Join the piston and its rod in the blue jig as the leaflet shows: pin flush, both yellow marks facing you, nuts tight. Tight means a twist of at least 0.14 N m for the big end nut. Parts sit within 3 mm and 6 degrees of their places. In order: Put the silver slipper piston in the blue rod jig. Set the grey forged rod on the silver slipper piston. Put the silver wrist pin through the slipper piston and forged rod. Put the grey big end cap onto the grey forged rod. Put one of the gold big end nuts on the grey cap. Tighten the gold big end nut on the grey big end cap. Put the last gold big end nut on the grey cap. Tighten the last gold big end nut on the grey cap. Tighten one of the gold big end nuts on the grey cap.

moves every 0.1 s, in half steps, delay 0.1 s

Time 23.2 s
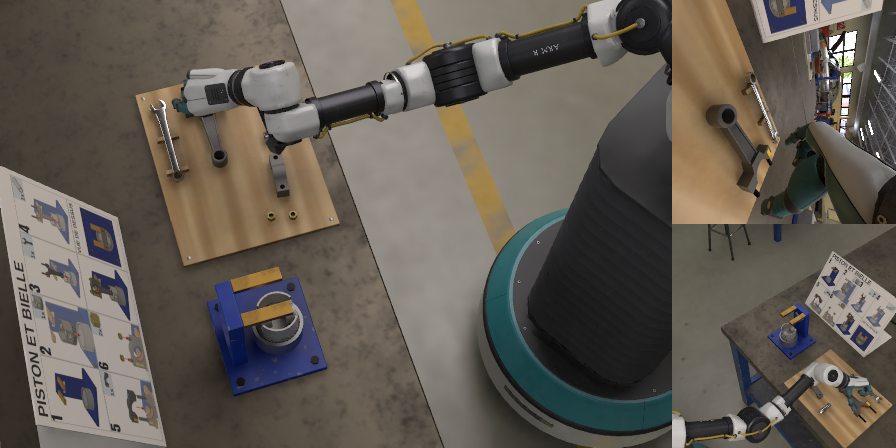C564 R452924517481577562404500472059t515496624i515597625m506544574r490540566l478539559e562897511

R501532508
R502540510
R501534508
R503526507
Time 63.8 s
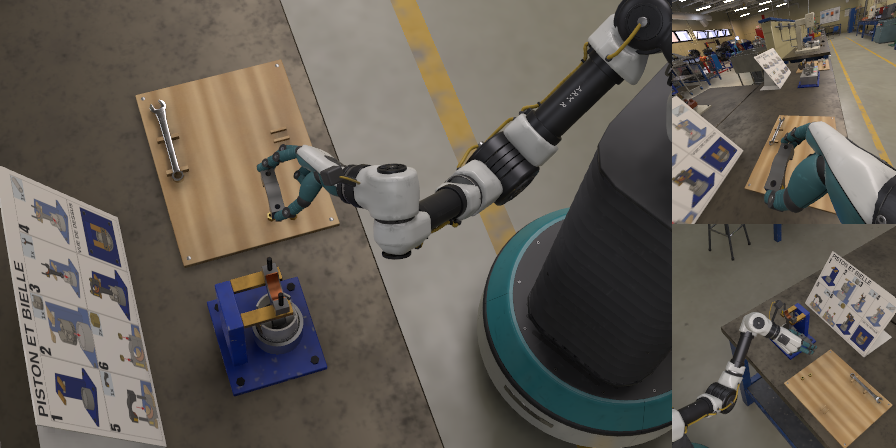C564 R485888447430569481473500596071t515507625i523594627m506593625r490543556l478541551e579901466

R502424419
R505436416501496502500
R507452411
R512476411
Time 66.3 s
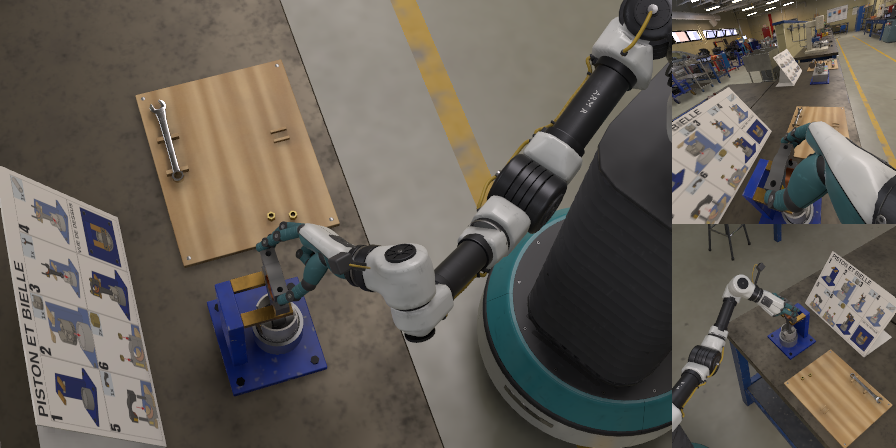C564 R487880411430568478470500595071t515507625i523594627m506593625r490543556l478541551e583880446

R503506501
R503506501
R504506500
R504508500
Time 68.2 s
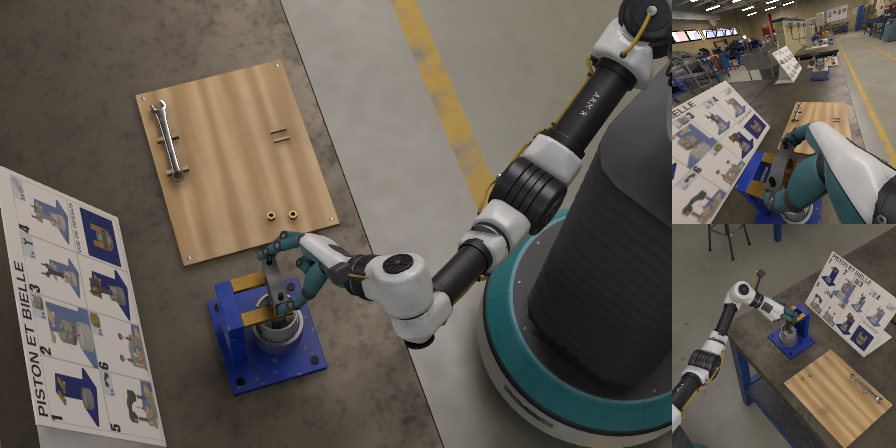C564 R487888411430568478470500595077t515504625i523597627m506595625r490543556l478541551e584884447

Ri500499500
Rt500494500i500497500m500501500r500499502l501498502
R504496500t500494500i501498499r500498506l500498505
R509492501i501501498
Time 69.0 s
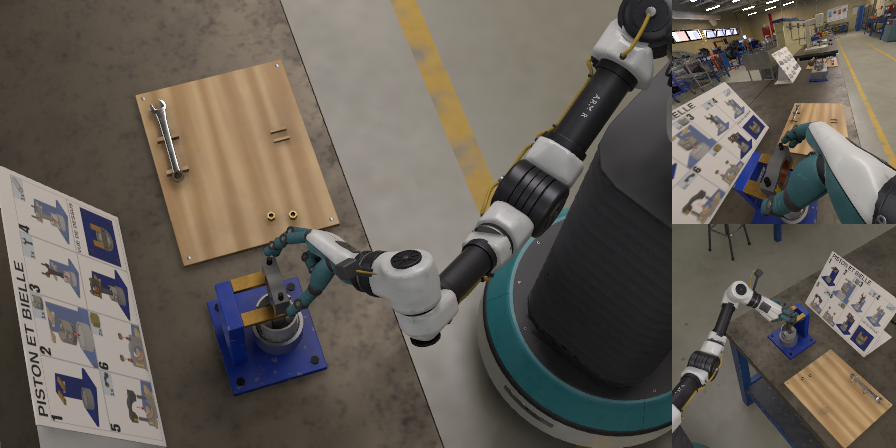C564 R492884412430568478469500595085t515497625i524597625m506597625r490541562l479540556e586886447

R528472510i500500501
R519480505r500500502l500500502
Rr500500502
hold
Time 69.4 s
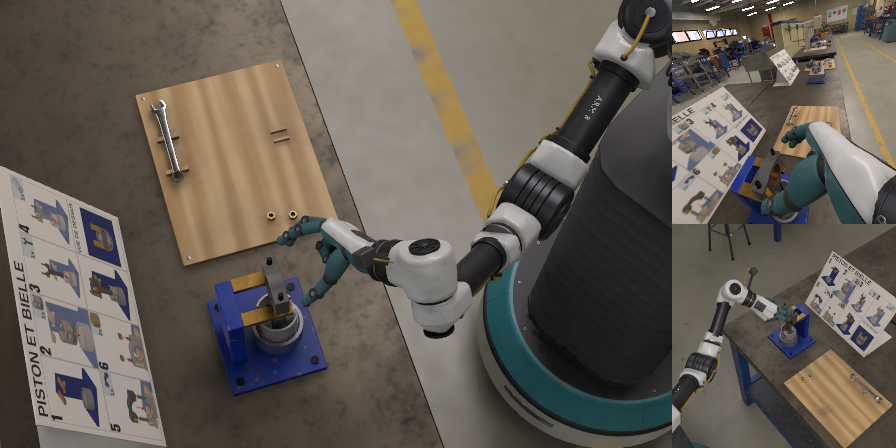C564 R495880414431568478470500595085t515497625i524597626m506597625r490541565l478539558e588888446

Ri500501500l501500501
Rr500499501
Rt500499500m500499500
Rt500498500i498502500m499486498
R503496501t500495499i495505499m499460483
Rt500493499i493507498m500453464
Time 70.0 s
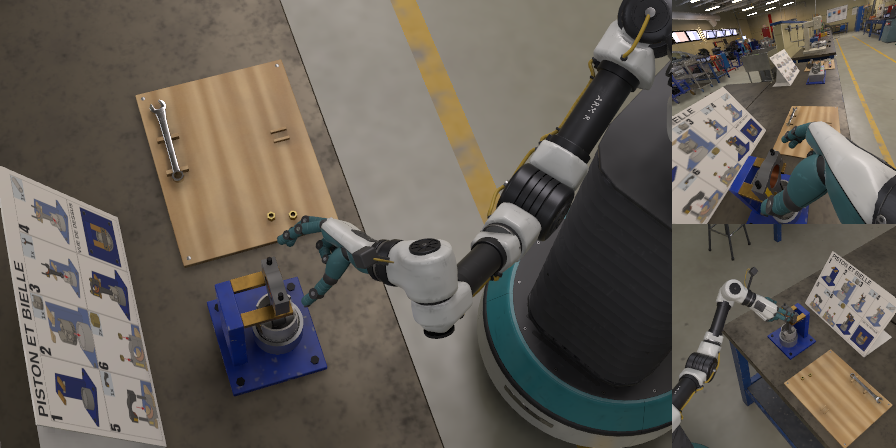C564 R495880414430568478470500595084t515495625i523599626m505589624r490540566l479539559e588888446

Rt500493498i493506498m501463453
Ri496503499
hold
Rm500499495
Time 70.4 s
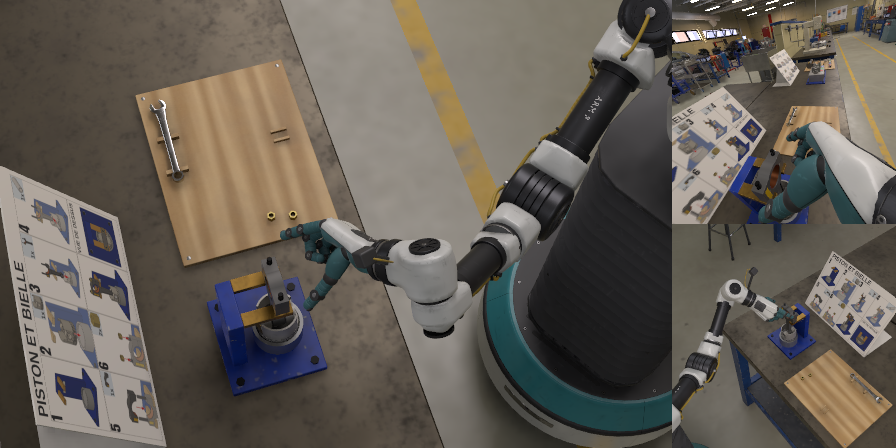C564 R495880414430568478470500595072t515488623i515606624m506544577r490540566l479539559e588888446

hold
hold
R500510515505490496500t500511502i500495502
R494526533513478490500t500519502i500489502
R487542553521464487500i500489501
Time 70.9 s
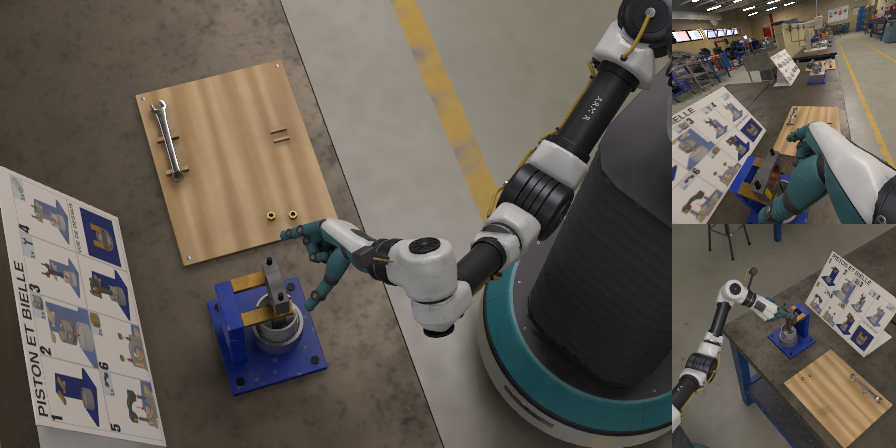C564 R494883417435572476463497593060t515496624i515600625m506543574r490540566l479539559e587892449

R484550562526456483500t500513500i500488500
R484556567527452482500t500513500i500490500
R482558568527452482500t500514500i500488500
R481558566527452482500t500514500i500488500
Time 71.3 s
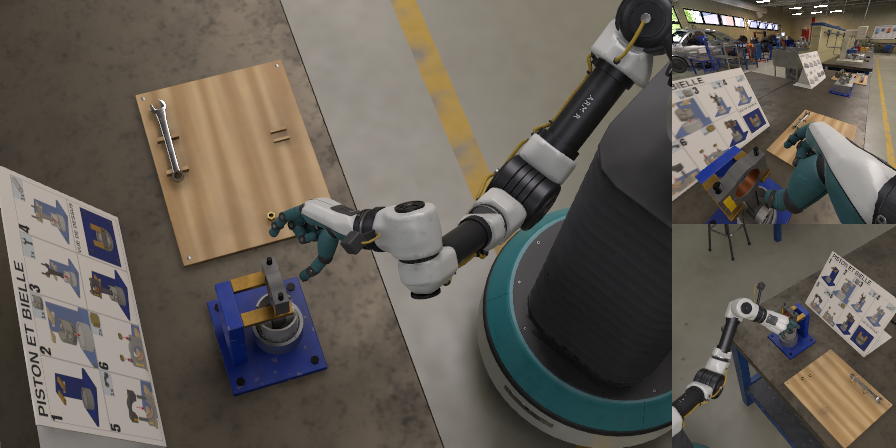C564 R492894429451582472436488576039t515512624i515587626m506543574r490540566l479539559e585905464

R483558565529452482500t500510500i500489500
R483558565529452482500t500508500i499488500
R483558565527452482500t500503500i500488500
R483558565527452482500t500503499i500495499
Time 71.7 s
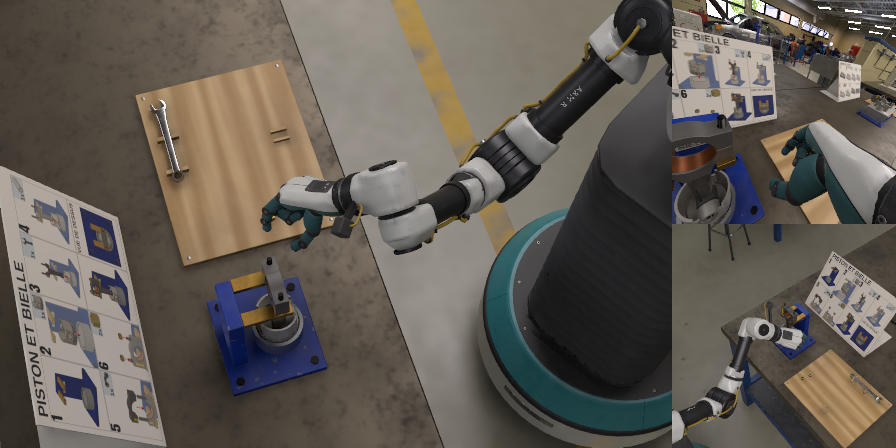C564 R488910444475594477411486543017t515525625i515571626m506543574r490540566l479539559e579912482

R483560565527452482500t500503500i500495500
R482558563527452482500t501505499i501494499
R484556561527452482500t500501500i500497500
R487544548523462487500t500505499i500494499
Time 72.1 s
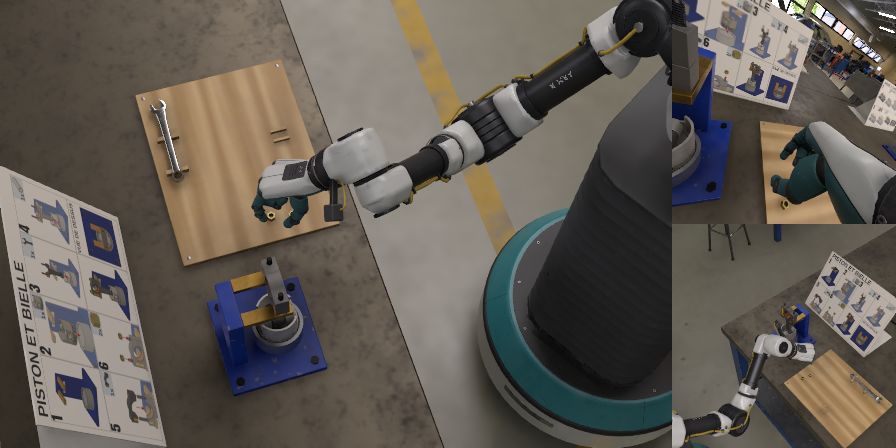C564 R485922457491599489401492511011t515528624i516565625m506543574r490540566l479539559e574912499

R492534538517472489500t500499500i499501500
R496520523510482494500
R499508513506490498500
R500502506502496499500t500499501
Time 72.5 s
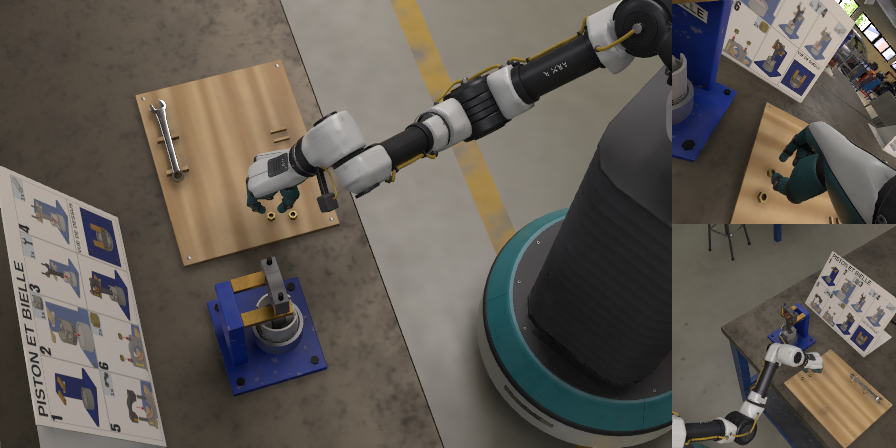C564 R483929464499600499400499492010t515529624i515565625m506543574r490540566l479539559e572911504

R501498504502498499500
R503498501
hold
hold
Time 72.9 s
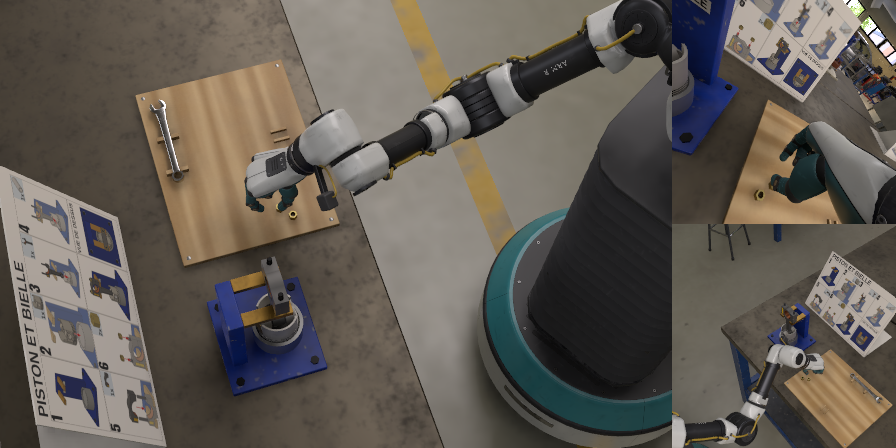C564 R483929465500600501400500490011t515528625i515565625m506543574r490540566l479539559e572910504

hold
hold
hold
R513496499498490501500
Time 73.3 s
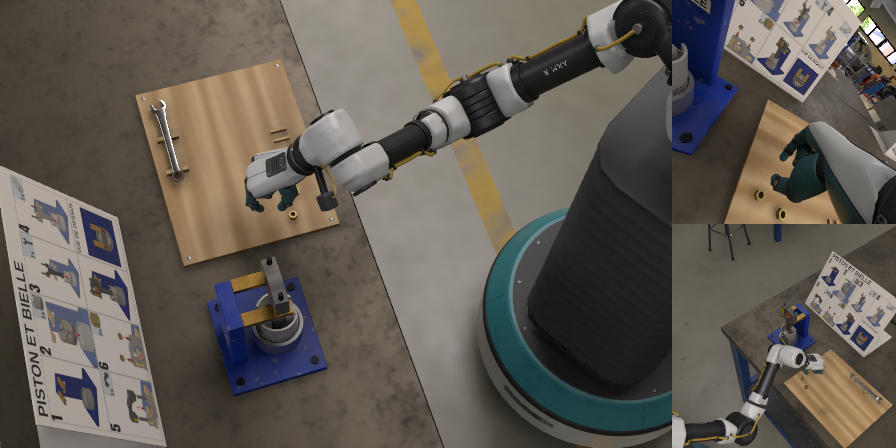C564 R483929465500600501400500490011t515528625i515565625m506543574r490540566l479539559e572910504

R524496501498478501500
R536494505500466500500
R541494505500460500500
R536496503500466500500
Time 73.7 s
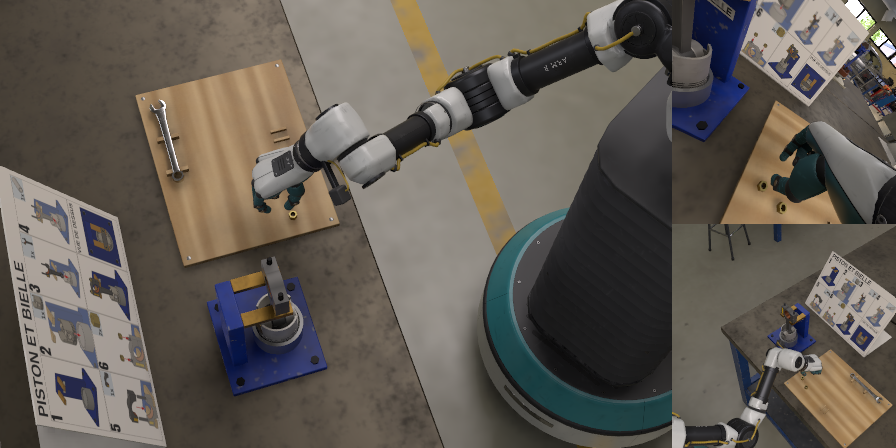C564 R489929465500600500405500469011t515528625i515565625m506543574r490540566l479539559e574912515

R526496500500478500500
R515496500500488500500
R508496499499494498500
hold
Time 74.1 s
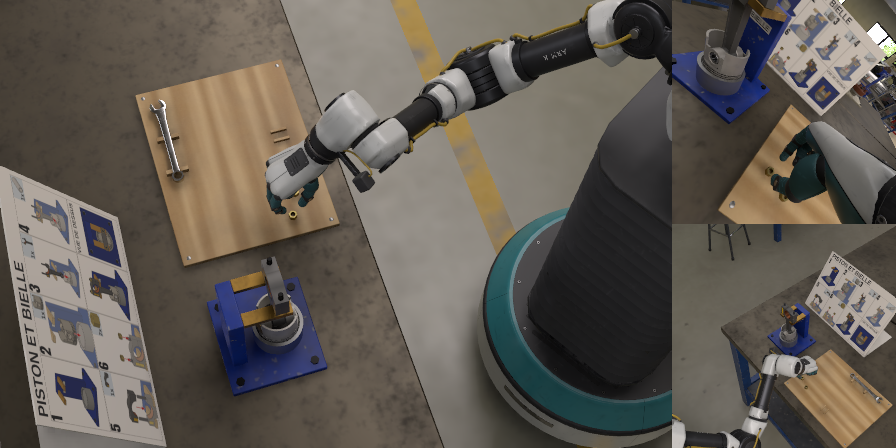C564 R492929465500600500409500459011t515528625i515565625m506543574r490540566l479539559e574911520

hold
hold
R503496501
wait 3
R503510501501498502500
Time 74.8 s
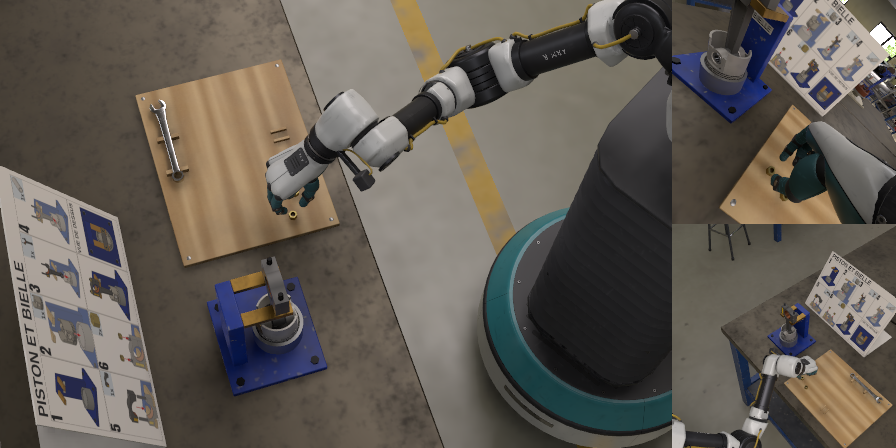C564 R492929465500600500409500459011t515528625i515565625m506543574r490540566l479539559e574911520

R503524501
R503526501
R503520501
R502514499
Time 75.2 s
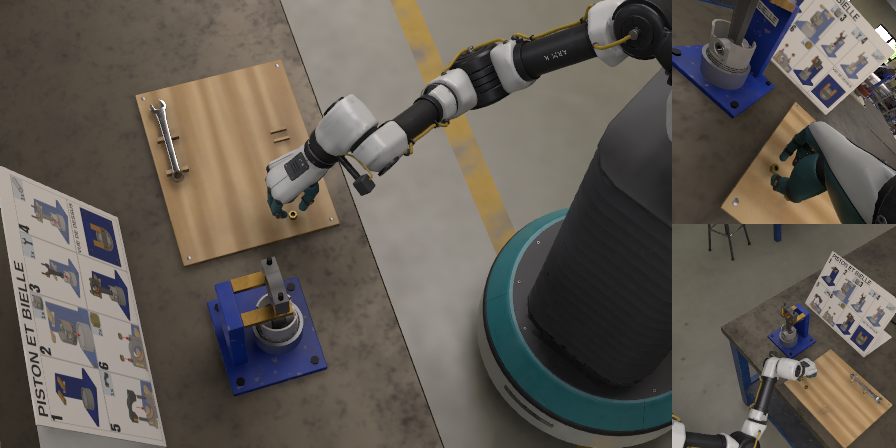C564 R492934465500600500409500458011t515528625i515565625m506543574r490540566l479539559e576913521

R504508499
R502502499
hold
hold
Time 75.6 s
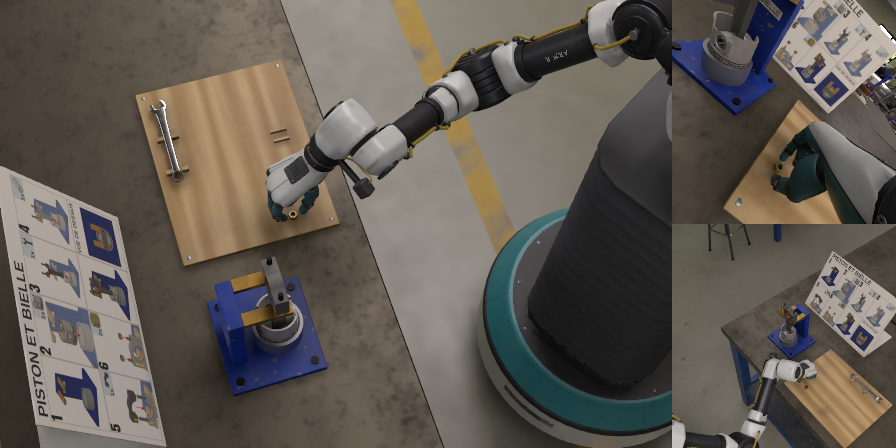C564 R492936465500600500409500458011t515528625i515565625m506543574r490540566l479539559e576913520

Rt500506500i500496501
hold
Rt500506500i500495500
Rt500506500i501492500
Rt500505500i501493500
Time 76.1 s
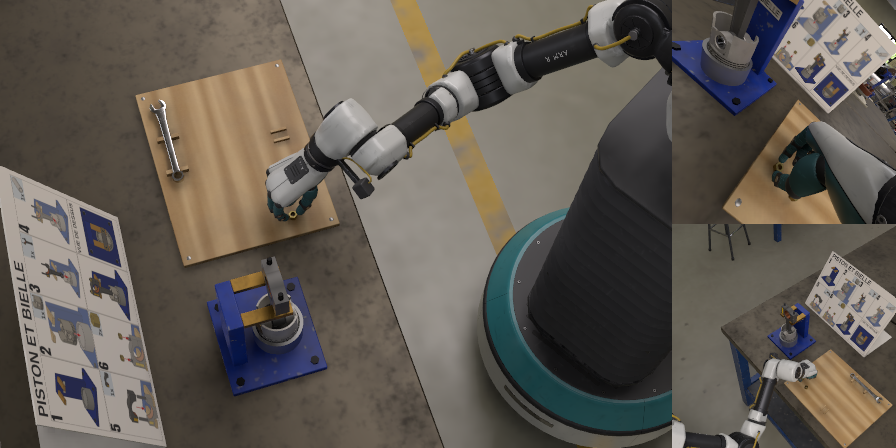C564 R492936465500600500409500458003t515534625i515560626m506543574r490540566l479539559e576913520

Rt500502499i501497499
Rt500506497i501494497m500500499r500500499l500500499
Rt501510496i501491496m500500497r500500497l500500497
hold
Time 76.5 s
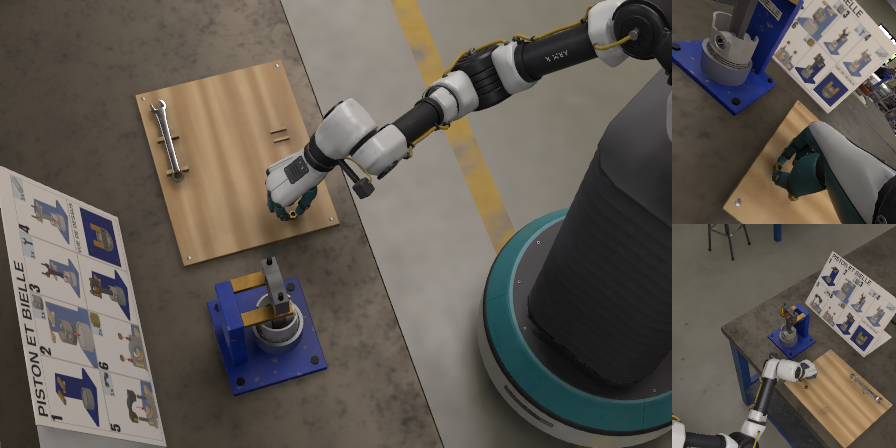C564 R492936465500600500409500458001t515535624i516559626m506544573r490540565l479539558e576913520

Rm500500497r500500497
Rm500500497r500500497l501500498
Rm500500497l501501498
Rm500500497r500500497l501501498
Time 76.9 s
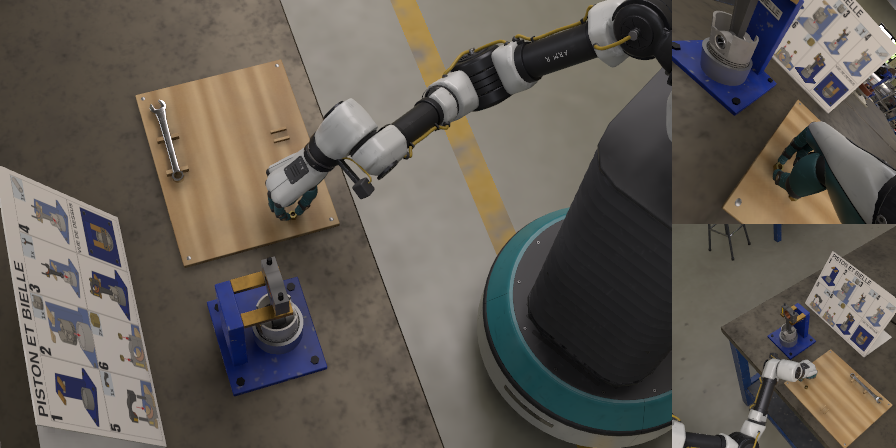C564 R492936465500600500409500458001t515535624i516559626m506544569r491540561l479540555e576913520

R504494500m500500497r500500497l500500498
R504486500
R502476499m500500497r500501498l500500498
R500460496
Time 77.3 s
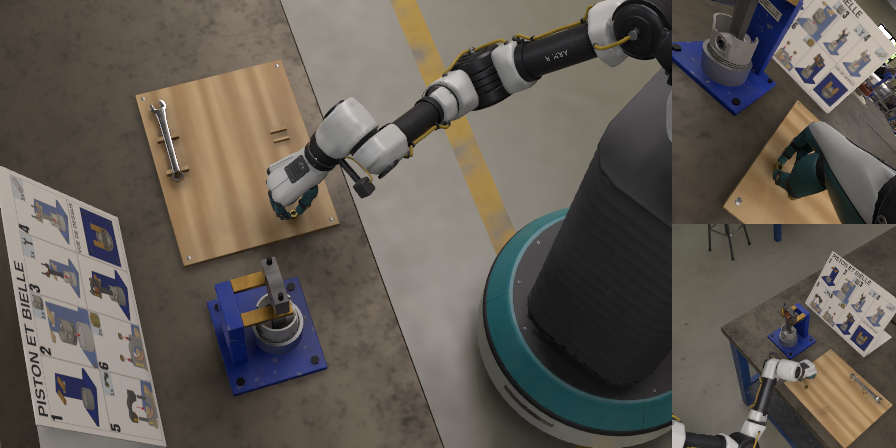C564 R492934465500600500409500458001t515535624i516559626m506544566r491540558l479540553e576913521

R500444489500502500500m500500497r499501498
R498426473500506500500
R495410455500508500500m500501498r499501499l500501499
R493404445500510500500
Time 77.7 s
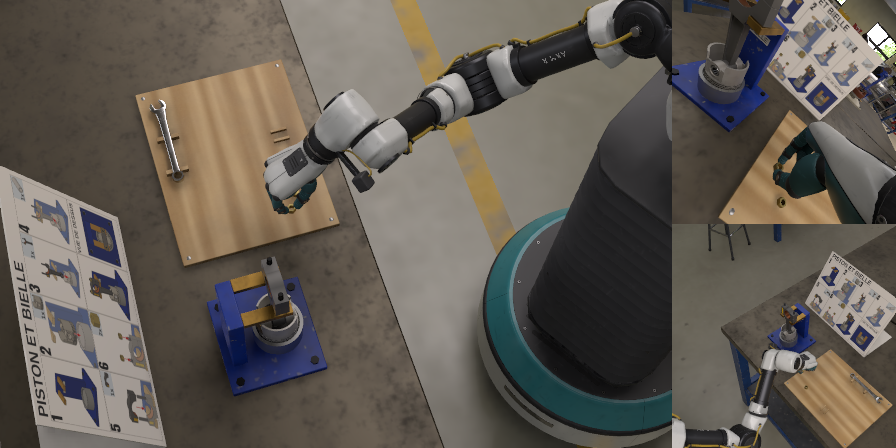C564 R491920460500600500408500461001t515535624i516559626m506544563r490541557l479540552e571910511

R492404443500512500500
R492402443500512500500t502509498r500502499l500501499
R492400443500512500500
R492402443501512502500
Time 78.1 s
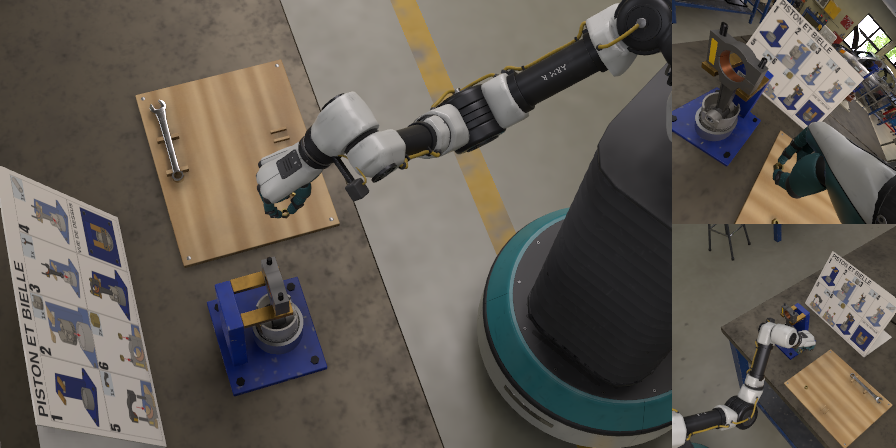C564 R489901448500600500405500469002t516535624i516559626m506545563r490543556l478542551e567900488

R491402441503510501500
R491402441502510499500
R492404438500512500500
R498418430501510502500
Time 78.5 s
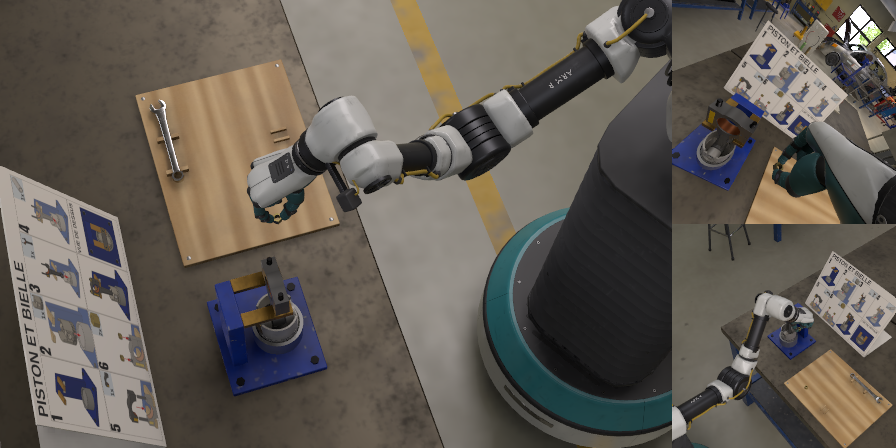C564 R486879433501600500402501478002t516535625i516559626m506545563r490543556l478542551e565882468

R503438421501508502500
R508462413
R513484410
R516502412
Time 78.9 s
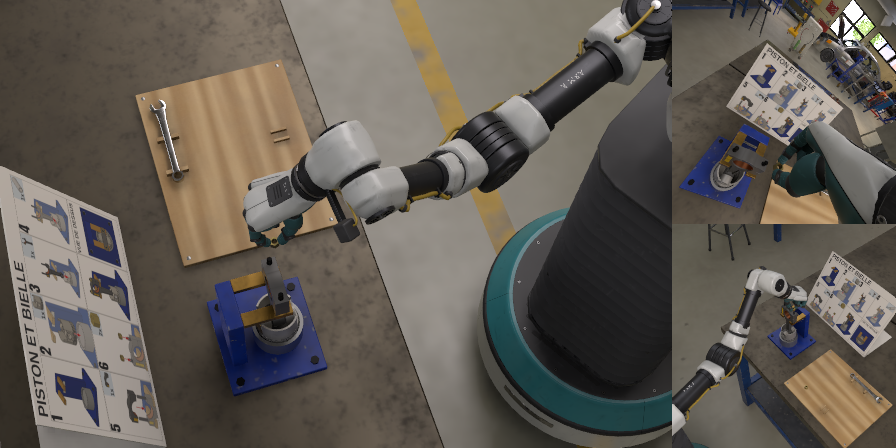C564 R487873415501600501402501480002t516535625i516559626m506545563r490543556l478542551e569867455

R515510420
R512516445
R508518473
R505516491
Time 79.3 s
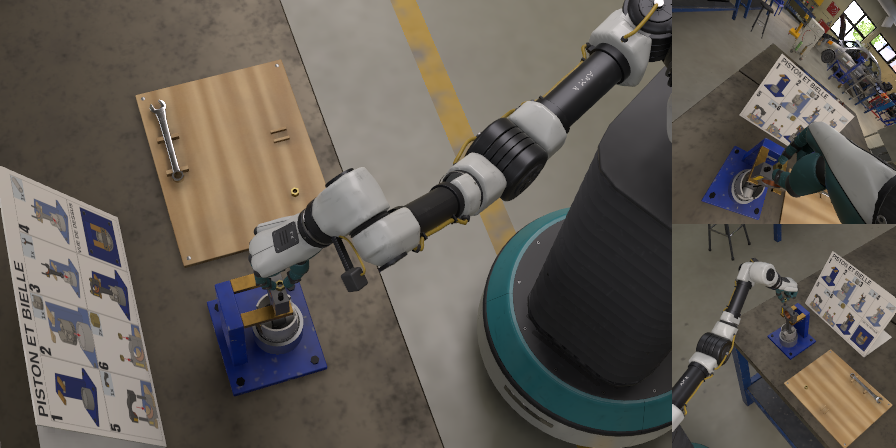C564 R488876405500600501402500480002t516535625i516559626m506545563r490543556l478542551e573862450

R506510498498502501500
hold
hold
hold
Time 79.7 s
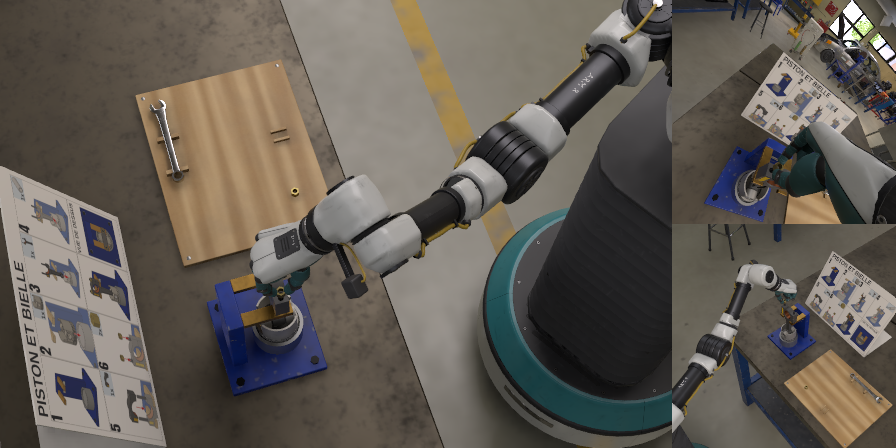C564 R489878405500600500402500481002t516535625i516559626m506545563r490543556l478542551e573863450

R503498501
hold
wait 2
R504498500
R504502500t500509497
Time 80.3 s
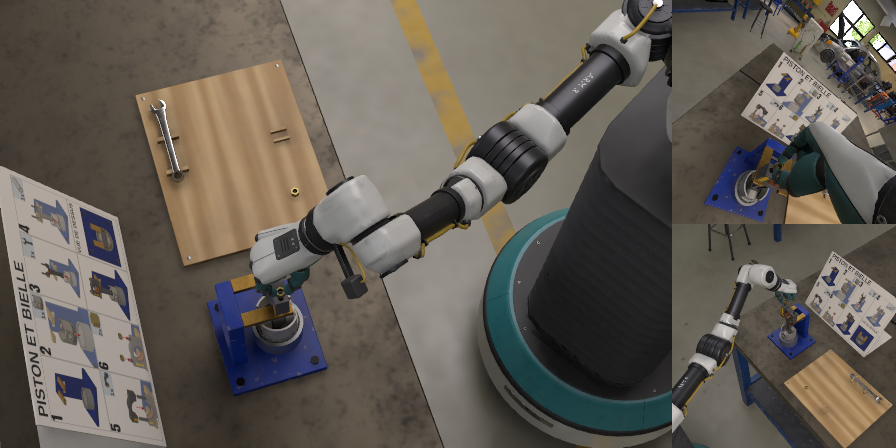C564 R489878405500600500402500481002t516535625i516559626m506545563r490543556l478542551e573863450

R504506500
R505506502
R505506502
R504506500
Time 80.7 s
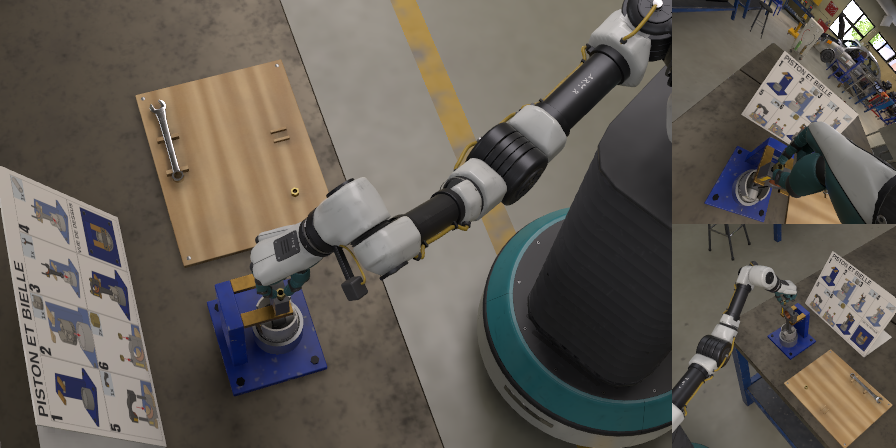C564 R489880405500600500402500481002t515535624i516559626m506545563r490543556l478542551e573866450

R504504500
hold
hold
hold
